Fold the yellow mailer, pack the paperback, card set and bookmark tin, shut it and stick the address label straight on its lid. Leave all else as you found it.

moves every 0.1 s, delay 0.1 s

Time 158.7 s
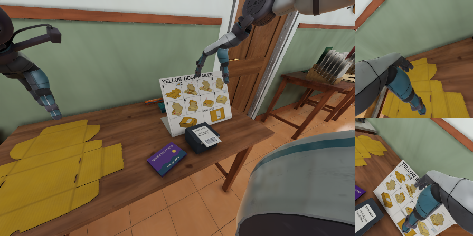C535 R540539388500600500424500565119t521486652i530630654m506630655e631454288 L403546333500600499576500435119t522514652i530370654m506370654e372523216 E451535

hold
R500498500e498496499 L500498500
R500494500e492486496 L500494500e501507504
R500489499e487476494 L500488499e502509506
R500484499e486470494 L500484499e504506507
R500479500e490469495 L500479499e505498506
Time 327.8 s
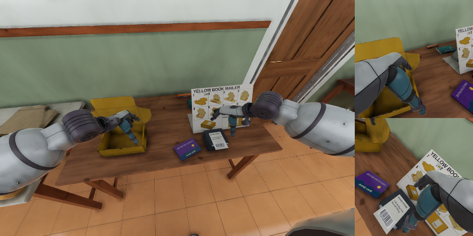C546 R565629357500600500445500583119t521486652i530629654m506630655e669573261 L451622344542591506515500401085t521514652i521371653m509446593e347585238 E491547

B508459499
B508460499
B507462499
B507463499
B507465499
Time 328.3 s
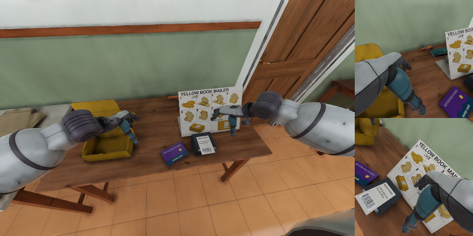C546 R565629357500600500445500583119t521486652i530629654m506630655e669573261 L450622344542591506515500401085t521514652i521371653m509446593e346585238 E491547

B507467500
B506470500
B506472500
B505474499
B505477499
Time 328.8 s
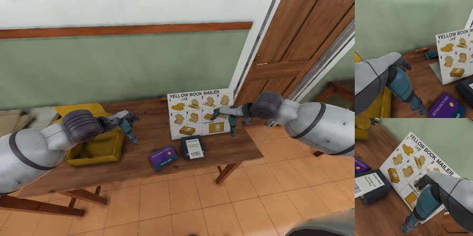C546 R565629357500600500445500583119t521486652i530629654m506630655e668573261 L451622344542591506515500401085t521514652i521371653m509446593e346585238 E491547

B504480499
B504483500
B503486500
B502489500
B501492500
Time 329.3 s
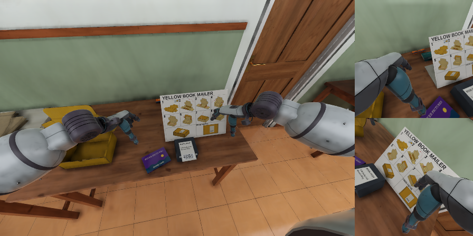C546 R565629357500600500445500583119t521486652i530629654m506630655e667573260 L450622344542591506515500401085t521514652i521371653m509446593e345585238 E491547

hold
hold
hold
hold
hold
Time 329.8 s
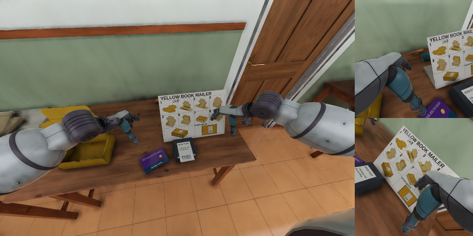C546 R565629357500600500445500583119t521486652i530629654m506630655e667573260 L451622344542591506515500401085t521514652i521371653m509446593e345585238 E491547

hold
hold
hold
hold
hold
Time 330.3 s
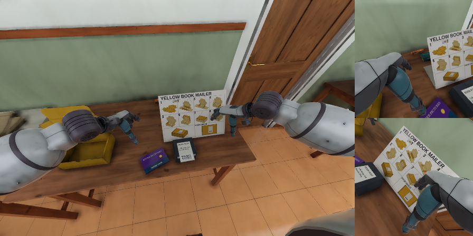C546 R565629357500600500445500583119t521486652i530629654m506630655e667573260 L451622344542591506515500401085t521514652i521371653m509446593e345585237 E491547

hold
hold
hold
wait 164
L497504518
L494507538
